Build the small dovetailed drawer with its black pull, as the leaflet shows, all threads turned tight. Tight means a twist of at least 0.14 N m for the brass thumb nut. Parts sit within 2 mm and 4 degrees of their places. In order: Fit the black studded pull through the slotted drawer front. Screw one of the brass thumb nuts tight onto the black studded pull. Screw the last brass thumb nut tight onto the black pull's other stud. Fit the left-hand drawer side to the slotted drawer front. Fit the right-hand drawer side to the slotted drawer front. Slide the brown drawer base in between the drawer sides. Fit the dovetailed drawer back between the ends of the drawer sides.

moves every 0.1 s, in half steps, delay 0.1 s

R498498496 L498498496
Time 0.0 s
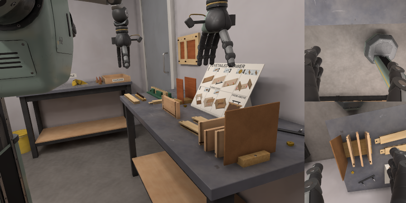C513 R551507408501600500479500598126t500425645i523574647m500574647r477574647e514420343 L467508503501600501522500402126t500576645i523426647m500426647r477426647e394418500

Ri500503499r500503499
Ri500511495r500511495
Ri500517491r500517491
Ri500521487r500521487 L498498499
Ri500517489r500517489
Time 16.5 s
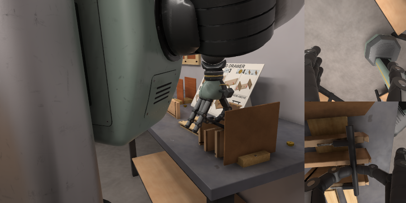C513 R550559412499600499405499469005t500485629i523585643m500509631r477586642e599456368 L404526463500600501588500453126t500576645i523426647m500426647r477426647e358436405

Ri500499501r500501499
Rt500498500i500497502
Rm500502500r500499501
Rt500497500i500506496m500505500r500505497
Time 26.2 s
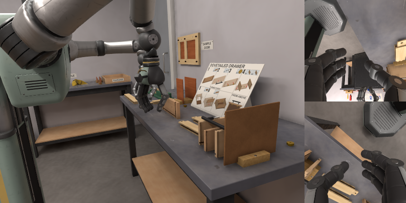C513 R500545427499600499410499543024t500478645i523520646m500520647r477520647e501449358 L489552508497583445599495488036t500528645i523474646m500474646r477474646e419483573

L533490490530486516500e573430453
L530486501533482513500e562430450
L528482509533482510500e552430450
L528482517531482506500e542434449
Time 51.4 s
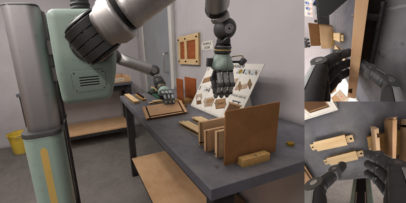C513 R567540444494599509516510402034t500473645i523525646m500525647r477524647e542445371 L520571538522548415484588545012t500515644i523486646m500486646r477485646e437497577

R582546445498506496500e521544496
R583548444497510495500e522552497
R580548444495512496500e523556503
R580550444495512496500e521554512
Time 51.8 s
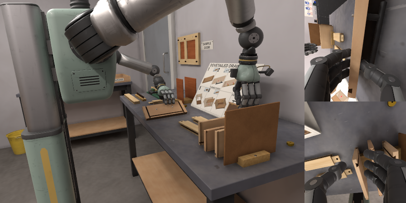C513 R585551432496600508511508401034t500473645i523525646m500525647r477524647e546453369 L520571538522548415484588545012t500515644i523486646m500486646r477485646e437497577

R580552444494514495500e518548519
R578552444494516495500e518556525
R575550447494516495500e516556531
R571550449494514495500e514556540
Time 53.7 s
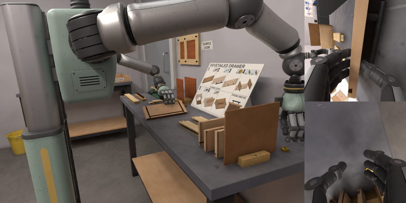C513 R614573411501600500498500400034t500473645i523525646m500525647r477524647e552475375 L520571538522548415484588545012t500515644i523486646m500486646r477485646e437497577

R468498467502458501500e495498458
R471498469500460500500
R479500475500470500500
R484498482500480500500
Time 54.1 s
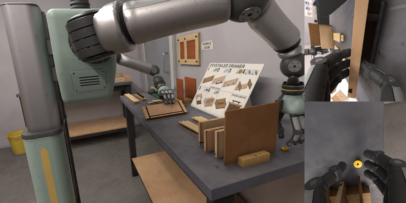C513 R608573404500600501528500404034t500473645i523525646m500525647r477524647e551473364 L520571538522548415484588545012t500515644i523486646m500486646r477485646e437497577

R490498490499490502500
hold
R497500500500500500500
hold
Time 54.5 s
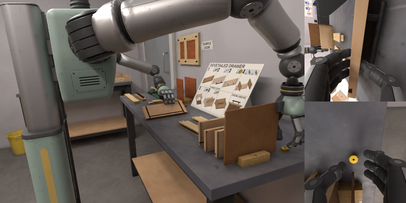C513 R606573402500600500537500407034t500473645i523525646m500525647r477524647e550472362 L520571538522548415484588545012t500515644i523486646m500486646r477485646e437497577

hold
R497512498499502502500t500501500i500499500m500499500r500499500
R496526499
R494528501499502502500
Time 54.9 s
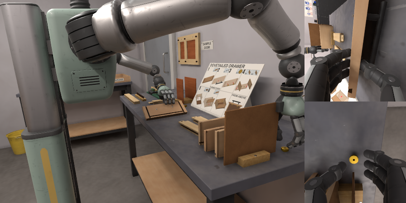C513 R606574402500600500536500407033t500474645i523525646m500525647r477524647e550472363 L520571538522548415484588545012t500515644i523486646m500486646r477485646e437497577

R497522500
R497518498
R497514498
R497508498
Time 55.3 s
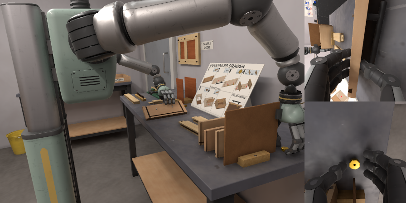C513 R606580403499600499535499406032t500474645i523524646m500524647r477524647e551476364 L520571538522548415484588545012t500515644i523486646m500486646r477485646e437497577

Rt500502500i500499500m500498500r500498500
Rt500505500i500496500m500495500r500495500
Rr500495500
Rt500505500i500496500m500495500r500495500
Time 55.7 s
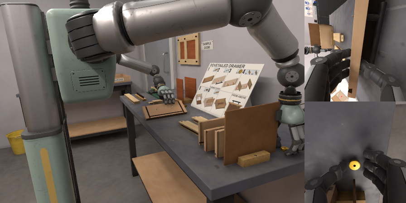C513 R606580403499600499535500406030t500475645i523523646m500523647r477522647e551476364 L520571538522548415484588545012t500515644i523486646m500486646r477485646e437497577

Rt500505500i500496500m500495500r500495500
Rt500505500i500496500m500495500
R499506494499500502500t500505500i500496500
Rt500503499i500499500m500499499
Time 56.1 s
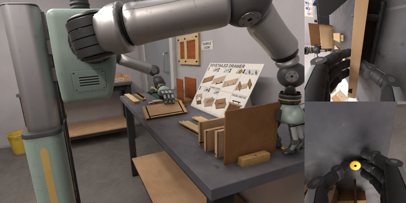C513 R606580403499600500535500406021t500478645i523518646m500518647r477516647e551476364 L520571538522548415484588545012t500515644i523486646m500486646r477485646e437497577

Rt500508498i500498500m500497499r500496499
Rt500512496i500496499m500494498r500494498
Rt500513495i500495498m500493498r500494498
Ri500495499m500491498r500495499
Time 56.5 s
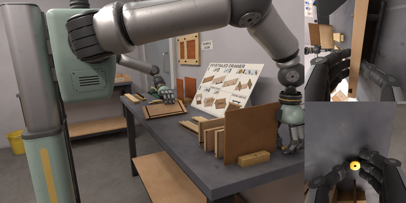C513 R606580403499600499535500407017t500482644i523515646m500517646r477513646e551476364 L520571538522548415484588545012t500515644i523486646m500486646r477485646e437497577

Rt500510496m500492498r500497499
R497504495
Li500511496m500513494
R498502496
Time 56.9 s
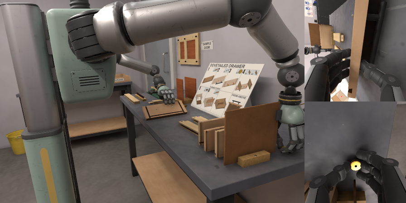C513 R606580403499600499536499407016t500483644i523511645m500517646r477508644e551476365 L520571538522548415484588545012t500515644i523486646m500486646r477485646e437497577

R501488498
R506472505502498501500
R505464529506490499500t500508498m500488496r500499500
R497468559508482499500
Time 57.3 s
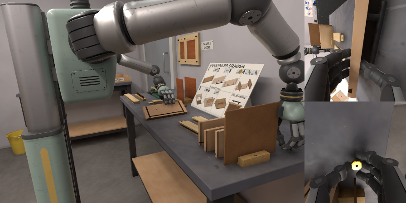C513 R607577404498600500537500407016t500485643i523511645m500519647r477508644e551475365 L520571538522548415484588545012t500515644i523486646m500486646r477485646e437497577

R485472586510474500500t500505499
R475476605514466501500t500504499m500490497r500501501
R456480606516464500500t500503499i500501500m500491497r500502501
R439484599515466497500t500502499i500502501m500492498
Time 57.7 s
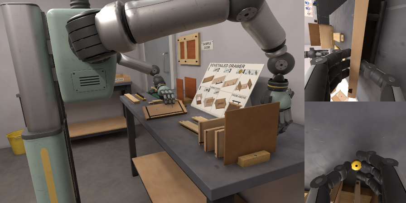C513 R603571424497600508556508417016t500484644i523511645m500518647r477508645e552472372 L520571538522548415484588545012t500515644i523486646m500486646r477485646e437497577

R426488589515468497500t500501500i500503501m500493498r500503501
R417490585515470497500t500501500i500503501
R414492582514472496500t500501500
R412492581514472496500
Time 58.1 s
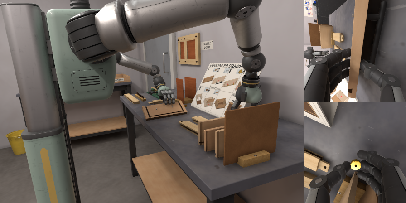C513 R587569445497598518574514434017t500482645i523513646m500518647r477510646e551470373 L520571538522548415484588545012t500515644i523486646m500486646r477485646e437497577

R412494581515470497500m500495498
R414494579515470497500
R410492577514472496500t500502499r500501500
R407490574512472494500
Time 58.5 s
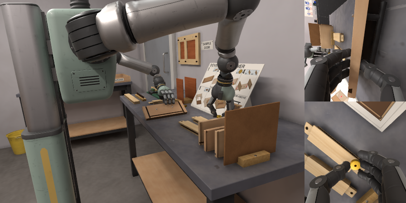C513 R568568463495596527587517454017t500482645i523514646m500517647r477511646e552470376 L520571538522548415484588545012t500515644i523486646m500486646r477485646e437497577

R406490573513472493500t500503499m500494498
R404490572515472491500t500505498r500499500
R403488571515474491500t500506498i500499500m500493498r500498500
R402488568515474491500t500507498e496498550
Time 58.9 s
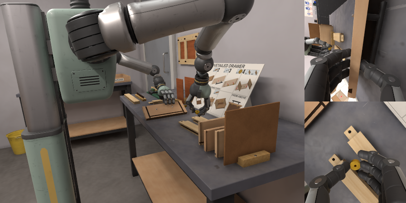C513 R548566480495594535596515475017t500482645i523514646m500517647r477511646e552471384 L520571538522548415484588545012t500515644i523486646m500486646r477485646e437497577

R401488567516472490500m500492498
R404486566516472490500m500492498
R404488566515474491500t500503499m500493498
R402488568515474491500t500502499i500501500m500494498r500501500
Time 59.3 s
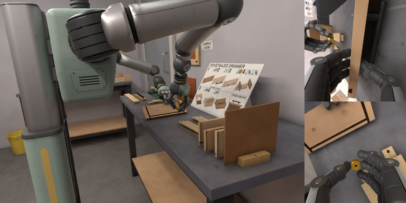C513 R527564496494590544600509496016t500483645i523513646m500518647r477509646e550471396 L520571538522548415484588545012t500515644i523486646m500486646r477485646e437497577

R402488568515474491500t500501499
R410492561513476490500m500495498r500502500
R433504549511482493500
R459514536505490497500t500504499i500499500m500493498r500499500
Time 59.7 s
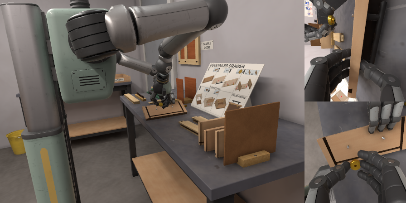C513 R507562510491586550599501515017t500482645i523514646m500517647r477511646e546472411 L520571538522548415484588545012t500515644i523486646m500486646r477485646e437497577

R483512518504496498500t500508497i500498499m500492497r500498499
Rt500510497i500497499m500491497r500497499
Rt500509497
Rt500507498
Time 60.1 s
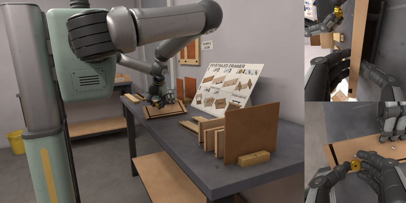C513 R503564514491585552598500518016t500483644i523512645m500517647r477509645e544474416 L520571538522548415484588545012t500515644i523486646m500486646r477485646e437497577

R498500499t500505498m500492497
R498504503t500504499i500501501m500492498r500501501
R498510509503500500500t500503499m500493498
R497512510i500502501
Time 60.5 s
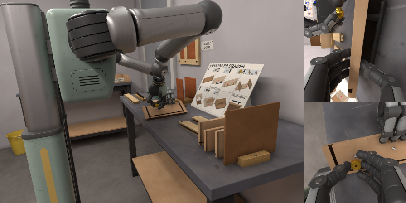C513 R503565515491585552598500518017t500483645i523512646m500518647r477509645e544474417 L520571538522548415484588545012t500515644i523486646m500486646r477485646e437497577

R497510510503502500500t500502500r500501500
R498504506i500502500m500494498r500501500
Rt500501499r500502500
Rt500502499
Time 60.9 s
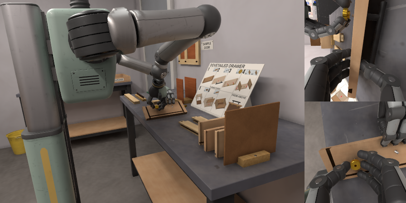C513 R503567517491584554599500517017t500482645i523513646m500517647r477510646e544477418 L520571538522548415484588545012t500515644i523486646m500486646r477485646e437497577

Rt500501499m500496499
Rt500504499m500494498
R500500497502498501500t500507498i500498500m500492498r500498500
R501502498502496504500t500509497i500497499r500497499
R500504500
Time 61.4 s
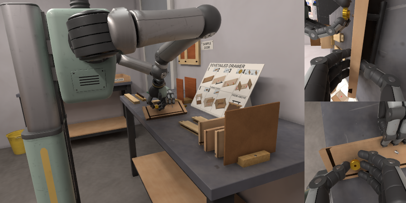C513 R503567517491584554598500518017t500482645i523514646m500517647r477511646e544477418 L520571538522548415484588545012t500515644i523486646m500486646r477485646e437497577

R497504500t500506498i500499500m500493498
R496504502t500503499i500501500r500501500
Rt500502500m500493498
R499502502t500501500i500502501m500494498r500502501
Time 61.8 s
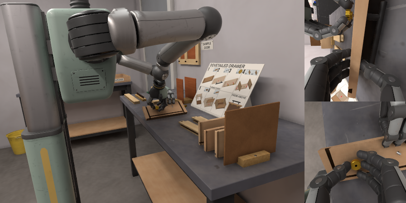C513 R503569518489583554598501519016t500483645i523512646m500518648r477509645e544479418 L520571538522548415484588545012t500515644i523486646m500486646r477485646e437497577

hold
R498502499
Rt500502499i500501500m500496498
Rt500501499m500496499r500501500
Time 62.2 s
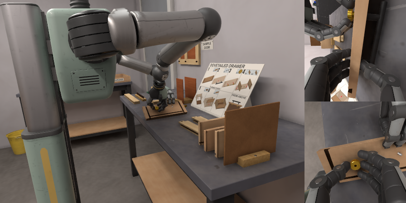C513 R503569518489583554598501519017t500482645i523514646m500517647r477511646e544479418 L520571538522548415484588545012t500515644i523486646m500486646r477485646e437497577

Lt500479490r500512495
R498498499499506504500t500502499
R498498499493540525500t500505499i500499500m500493498r500499500
R498496499485576547500t500507498i500498499m500492497r500498499
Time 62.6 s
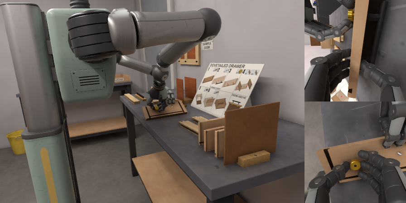C513 R503570518489583554599503517018t500481645i523514646m500517647r477511646e544480418 L520571538522548415484588545012t500515644i523486646m500486646r477485646e437497577

R500498497481594559500i500497499r500497499
R500498497481598562500m500493498
R500498497480598563500t500505498i500499500r500499500
R500498497480596563500t500504499i500501500m500494498r500501500
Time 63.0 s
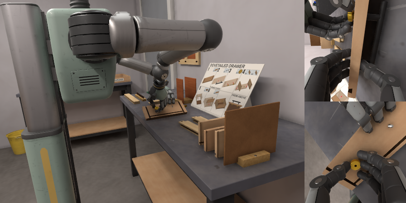C513 R503569518488585551580539455016t500483645i523512645m500517647r477509645e545489417 L520571538522548415484588545012t500516644i523486646m500486646r477485646e437497577

R501498498480596561500t500503499r500502501
R498498499480598561500t500502500i500502501m500494498
R498498499481598562500
R500498497481598562500
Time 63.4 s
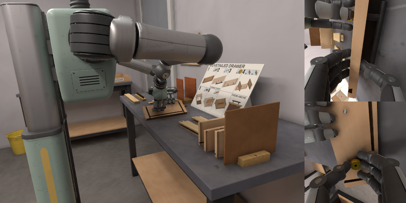C513 R503569518484586549507550414017t500483645i523513646m500517647r477510646e544500416 L520571538522548415484588545012t500516644i523486646m500486646r477485646e437497577

R500498497480596561500t500502499m500495498
R500498497481598562500r500501500
R500500497481598562500i500501500m500496499
R500500497481596562500t500502499
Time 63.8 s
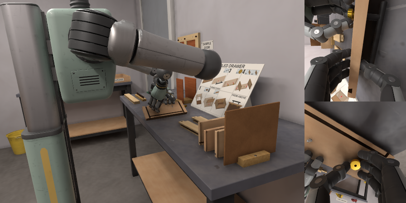C513 R503569518480584550429523434017t500482645i523514646m500517647r477511646e542512413 L520571538522548415484588545012t500515644i523486646m500486646r477485646e437497577

R500498497480596563500
R500498497480596563500t500503499i500499500m500493498r500499500
R498498499480598561500t500504499
R497498498480596561500t500505499
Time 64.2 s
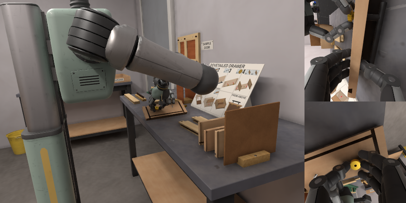C513 R503570518479582553403475499018t500482645i523515646m500517647r477511646e539523410 L520571538522548415484588545012t500515644i523486646m500486646r477485646e437497577

R497500498481596562500
R498500496481598562500t500504499m500495498
R497498498481596562500t500503499
R498498499481594559500t500502499i500501500r500501500e492510504
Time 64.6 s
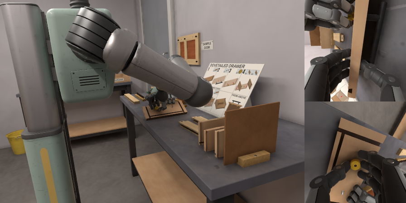C513 R503570518481580556447443563017t500482645i523514646m500517647r477510646e534532409 L520571538522548415484588545012t500515644i523486646m500486646r477485646e437497577

R498498499481594559500m500496499e498502506
R498498499481596562500t500502499e491510508
R497498498481596562500e494502511
R497498498481592559500t500503499m500495499e498494512
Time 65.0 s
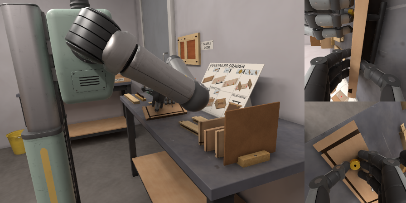C513 R503570518485581557528448581018t500481645i523514646m500517647r477511646e532535410 L520571538522548415484588545012t500515644i523486646m500486646r477485646e437497577

R498498499488564541500t500501500m500498499
Rt500499500m500500499
Ri500501500m500501500r500501500
R498498499500500500500t500499500m500501500
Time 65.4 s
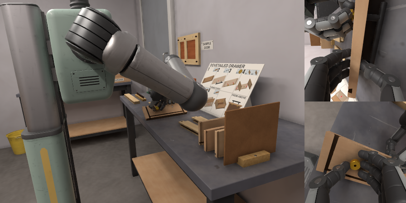C513 R503570518487582556574470561018t500481645i523515646m500517647r477511646e531535412 L520571538522548415484588545012t500515644i523486646m500486646r477485646e437497577

Rt500499500i500502500m500501500r500502500
Rt500497500i500503500m500503500r500503500
Rt500495500i500506500m500505500r500507500
Rm500503499r500508500
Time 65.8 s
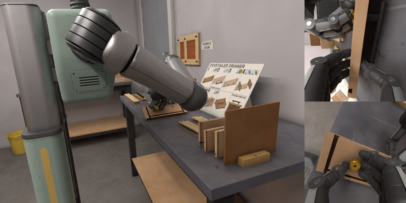C513 R503570518487582556574470560022t500479646i523516646m500519647r477513646e531535412 L520571538522548415484588545012t500516644i523486646m500486646r477485646e437497577

Rt500499499
hold
R500498497498498503500e509484505
R501498498495492503500e515472510
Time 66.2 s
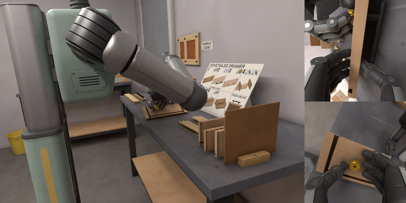C513 R503570518487582556574470561027t500476645i523521646m500521646r477520646e531535412 L520571538522548415484588545012t500516644i523486646m500486646r477485646e437497577

R501498498501466483500
R498498499511432458500
R500498497516412444500
R500498497519408441500
